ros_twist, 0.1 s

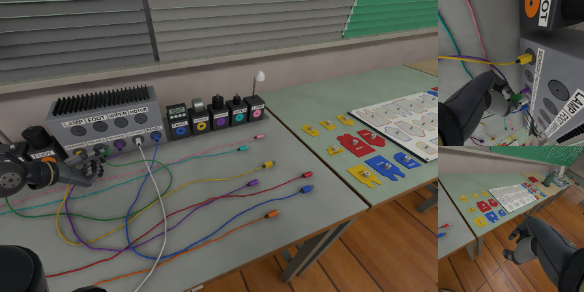R 430 -382 1090, 8 24 -97, 94 -34 -1, 13, tips 15 27 125, 15 67 126, 7 43 74, -10 40 66, -22 39 60. L 404 500 876, 96 -29 -3, -3 -20 98, 4, tips 17 -33 124, 16 -59 125, 7 -44 65, -10 -42 58, -22 -41 52. Base. Head 20 43. Camera 129 28 1297, 69 25 -68, 34 -94 0

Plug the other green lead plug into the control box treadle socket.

right_twist: {linear: {x: 0.000, y: 0.000, z: 0.000}, angular: {x: 0.00, y: 0.00, z: 0.00}}
right_gripper: {position: 0.013}
right_thumb: {thumb_x: 0.000, thumb_y: 0.000, thumb_z: 0.000}
right_index: {index_x: 0.000, index_y: 0.000, index_z: 0.000}
right_middle: {middle_x: 0.000, middle_y: 0.000, middle_z: 0.000}
right_ring: {ring_x: 0.000, ring_y: 0.000, ring_z: 0.000}
right_little: {little_x: 0.000, little_y: 0.000, little_z: 0.000}
left_twist: {linear: {x: -0.033, y: 0.077, z: -0.061}, angular: {x: -0.53, y: 0.03, z: 0.35}}
left_gripper: {position: 0.000}
left_thumb: {thumb_x: 0.000, thumb_y: 0.000, thumb_z: 0.000}
left_index: {index_x: 0.000, index_y: 0.000, index_z: 0.000}
left_middle: {middle_x: 0.000, middle_y: 0.000, middle_z: 0.000}
left_ring: {ring_x: 0.000, ring_y: 0.000, ring_z: 0.000}
left_little: {little_x: 0.000, little_y: 0.000, little_z: 0.000}
cmd_vel: {linear: {x: 0.000, y: 0.000}, angular: {z: 0.00}}
head: {pan: 0.00, tilt: 0.00}
